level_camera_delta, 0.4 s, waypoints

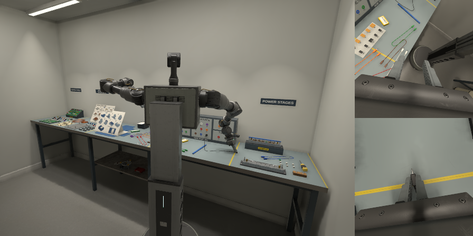R 558 638 1501, 42 88 -21, -43 0 -90, 11. L -326 248 1626, 63 75 -20, -15 -13 -98, 44. Base. Camera 659, 0 21 98, 100 -1 0

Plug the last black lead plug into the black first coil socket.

R496399504522550504489 L500500500 B500500500
